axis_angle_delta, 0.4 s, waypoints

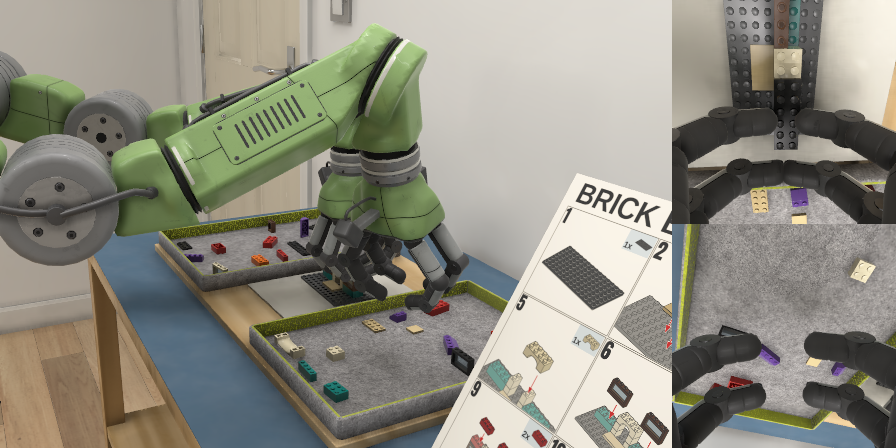R 523 -230 101, 22 11 -97, -43 90 0, 24, tips 18 -20 130, 18 20 130, -18 20 131, -18 -20 131. L 563 -40 48, 5 1 -100, 100 -1 5, 10, tips 19 14 131, 18 -12 131, -18 -6 129, -18 6 129. Base. Camera 113 -865 425, 43 85 -31, 89 -45 1

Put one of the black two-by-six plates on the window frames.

right position: 0.1 0.0 0.0; rotation: -0.05 0.86 0.50 0.3; gripper: 2.4; thumb: 0.0 0.0 0.0; index: 0.0 0.0 0.0; middle: 0.0 -0.1 0.0; ring: 0.0 0.1 0.0
left position: 0.0 0.0 0.0; rotation: -0.66 0.75 -0.06 0.1; gripper: 1.3; thumb: 0.0 0.3 0.0; index: 0.0 -0.2 0.0; middle: 0.0 -0.1 0.0; ring: 0.0 0.1 0.0
base: 0.0 0.0 0.0
